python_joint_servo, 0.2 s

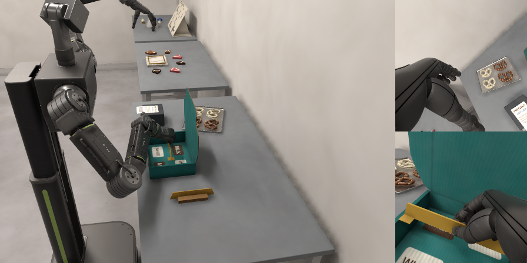R joints 36 32 -70 126 8 -72 91, 420 21 100, 8 47 -88, 100 -2 8, 0, tips 12 34 104, 20 45 105, 6 44 105, -8 36 47, -18 35 43. L joints 36 133 -8 111 129 -68 11, 347 396 510, 0 0 -100, -100 0 0, 81, tips 13 10 103, 18 -89 104, 3 -90 105, -11 -90 102, -24 -88 86. Torso joints 799. Base. Camera 322 -1228 945, 16 83 -54, 99 -17 3
right.servo_j([0.625, 0.565, -1.223, 2.202, 0.134, -1.257, 1.588])
right.gripper.move(0.000)
right.move_thumb(0.012, 0.034, 0.104)
right.move_index(0.020, 0.045, 0.105)
right.move_middle(0.006, 0.044, 0.105)
right.move_ring(-0.008, 0.036, 0.047)
right.move_little(-0.018, 0.035, 0.043)
left.servo_j([0.623, 2.317, -0.146, 1.945, 2.252, -1.195, 0.191])
left.gripper.move(0.081)
left.move_thumb(0.013, 0.010, 0.103)
left.move_index(0.018, -0.089, 0.104)
left.move_middle(0.003, -0.090, 0.105)
left.move_ring(-0.011, -0.090, 0.102)
left.move_little(-0.024, -0.088, 0.086)
torso.move(0.799)
base.move(0.000, 0.000, 0.000)

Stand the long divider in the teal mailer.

right.servo_j([0.619, 0.568, -1.226, 2.194, 0.127, -1.238, 1.588])
right.move_thumb(0.012, 0.043, 0.101)
right.move_index(0.019, 0.041, 0.104)
right.move_middle(0.005, 0.039, 0.102)
right.move_ring(-0.009, 0.036, 0.047)
left.servo_j([0.624, 2.316, -0.147, 1.944, 2.252, -1.195, 0.189])
